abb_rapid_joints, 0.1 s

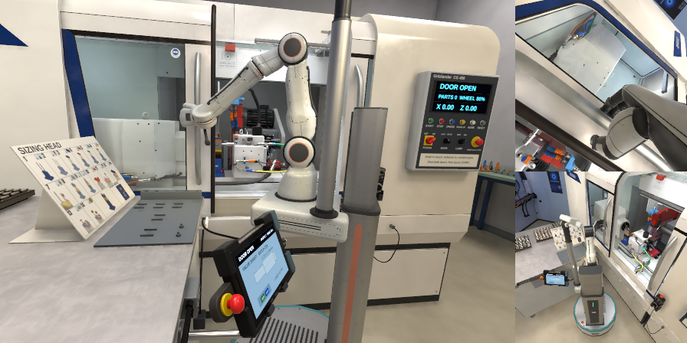R joints -8 1 129 -136 74 25, 610 -180 1262, 14 -99 1, 99 14 -2, 29, tips 21 41 176, 31 91 178, 6 91 177, -18 92 173, -40 101 156. Torso joints 581. Base. Camera -108 943 1273, 33 -92 -20, -94 -34 4
MoveAbsJ [-8.2,1.1,129.3,-136.5,74.0,24.7], vmax, fine, tool0;
g_MoveTo 29.0;
Set_thumb [20.8,41.0,176.4];
Set_index [30.5,91.4,177.8];
Set_middle [6.1,91.2,177.3];
Set_ring [-17.9,92.3,172.7];
Set_little [-39.9,100.5,155.7];
Set_torso [580.6];
Set_base [0.0,0.0,0.0];

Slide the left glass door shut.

MoveAbsJ [-7.0,-2.7,133.6,-135.2,77.6,24.4], vmax, fine, tool0;
g_MoveTo 28.1;
Set_thumb [21.0,40.9,176.4];
Set_index [30.5,90.4,177.5];
Set_middle [6.1,91.3,177.3];
Set_ring [-17.5,84.7,169.6];
Set_little [-38.7,89.1,154.5];
